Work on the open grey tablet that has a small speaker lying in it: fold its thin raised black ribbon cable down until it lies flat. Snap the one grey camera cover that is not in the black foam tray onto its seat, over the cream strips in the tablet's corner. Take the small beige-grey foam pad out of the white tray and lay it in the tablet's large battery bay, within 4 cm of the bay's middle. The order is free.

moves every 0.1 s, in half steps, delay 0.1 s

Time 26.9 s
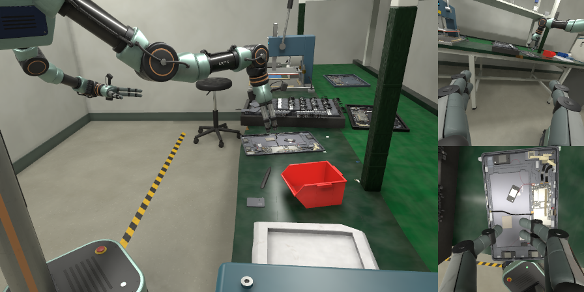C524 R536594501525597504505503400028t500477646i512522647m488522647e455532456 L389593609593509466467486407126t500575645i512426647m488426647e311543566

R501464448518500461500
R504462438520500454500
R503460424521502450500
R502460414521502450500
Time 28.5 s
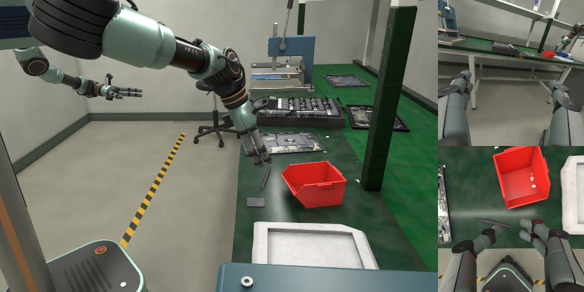C524 R520586424536593502494504400029t500476646i512523647m488522647e448501369 L389593608593509466467486407126t500575645i512426647m488426647e311543567

R467524447498502546500
R472518457499502538500
R479514470500502526500
R486508481500500518500
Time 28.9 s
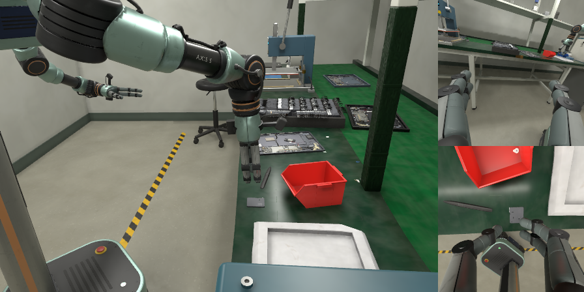C524 R513591414506600500491501400029t500476646i512523647m488522647e449503370 L389593608593510466467486407126t500575645i512426647m488426647e311543567

R491504489499500510500
hold
hold
hold
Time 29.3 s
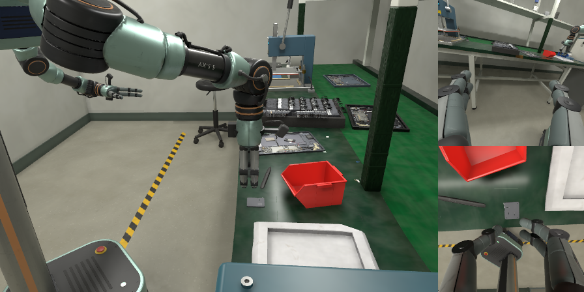C524 R511592412500600500491500400029t500476646i512523647m488522647e448507371 L389593608593509466467486407126t500575645i512426647m488426647e311543567

hold
hold
hold
R500498502
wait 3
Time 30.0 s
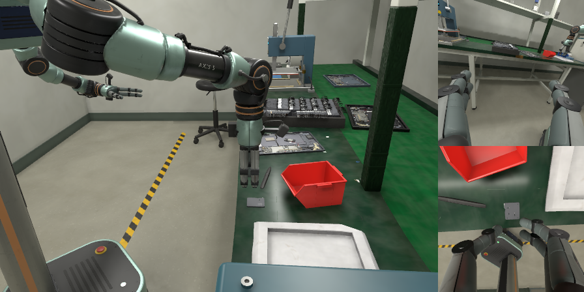C524 R511592412500600500491500400029t500476646i512523647m488522647e448508372 L389593608593509466467486407126t500575645i512426647m488426647e311543567

R502508496
R507520495
R511532493
R513538493500502500500
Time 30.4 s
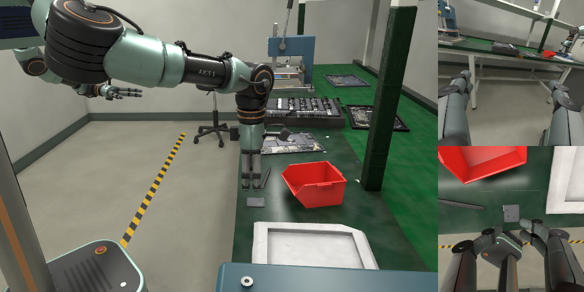C524 R513595412500600500491500400029t500476646i512523647m488522647e447511373 L389593608593509466467486407126t500575645i512426647m488426647e311543567

R509540495
R504536498
R500530498
R500524498
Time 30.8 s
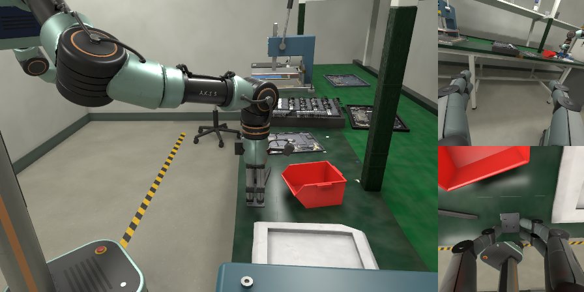C524 R515604411500600500490500401029t500476646i512523647m488522647e446521379 L389593608593510466467486407126t500575645i512426647m488426647e311543567

R500512498
hold
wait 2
R498500500
R498502500
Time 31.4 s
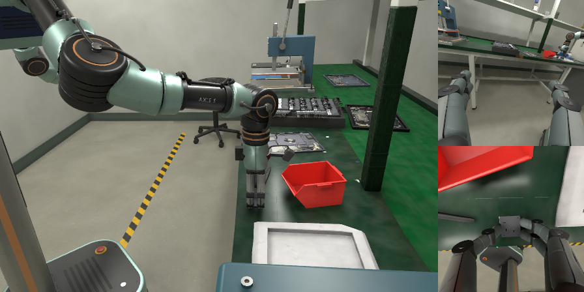C524 R515606411500600500490500401029t500477646i512523647m488522647e445524381 L389593608593509466467486407126t500575645i512426647m488426647e311543567

hold
Ri500496500m500495500
R498500498i500495500
Ri500495500
Ri500495500m500494500
Rt500502499i500499499m500498499
R498502502t500506498i500497498m500496498
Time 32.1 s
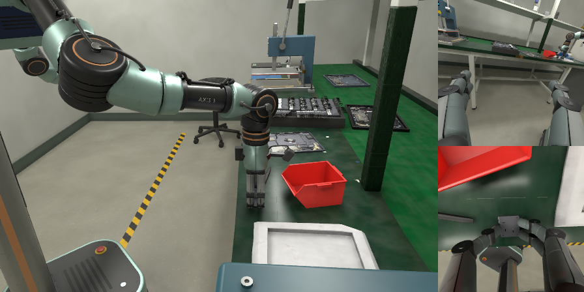C524 R515606410500600500490500401025t500476646i512518647m488519647e445524381 L389593608593509466467486407126t500575645i512426647m488426647e311543567

Rt500506498i500497498m500496498
Rt500506499i500495499m500495499
Rt500504499
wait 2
R498486500
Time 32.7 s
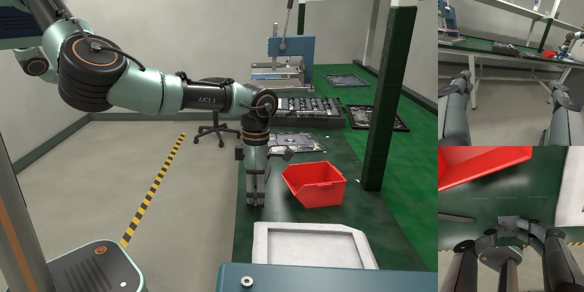C524 R515606410500600499490499401019t500481644i512517646m488517646e445524381 L389593608593509466467486407126t500575645i512426647m488426647e311543567

R498470502
R502458502500500496500
R503454506501500492500
R507454517501498486500
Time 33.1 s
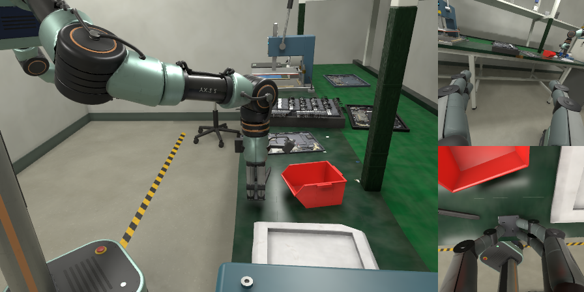C524 R515600411502600500490500401018t500481644i512517646m488517646e446520378 L389593608593509466467486407126t500575645i512426647m488426647e311543567

R512456527500498478500
R518458540501498466500
R524460548502498458500
R527460557502496454500
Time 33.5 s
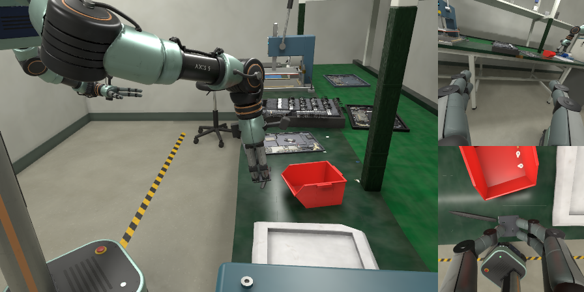C524 R519592418521598500491502400018t500481644i512516646m488516646e447510372 L389593608593509466467486407126t500575645i512426647m488426647e311543567

R530456565502496452500
R535448574502494454500
R543440582504494460500m500497499
R548438587505494470500
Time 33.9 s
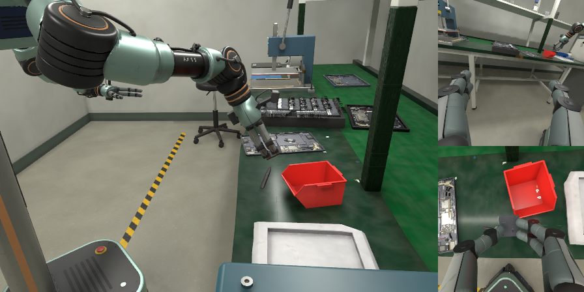C524 R527582432551586503496505400018t500481644i512516646m488516646e445512372 L389593608593509466467486407126t500575645i512426647m488426647e311543567

R550438587505494484500
R551438585504492498500
R552436585503492506500
R552436587501492512500
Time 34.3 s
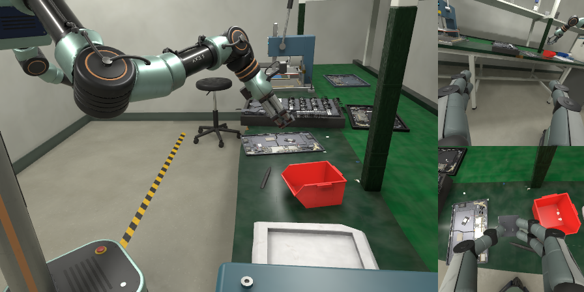C524 R538569451558581508502509400018t500481644i512516646m488516646e446529388 L389593608593510466467486407126t500575645i512426647m488426647e311543567

R551436585499494516500
R550436587496496522500
R549438585492496523500
R543442576490498523500
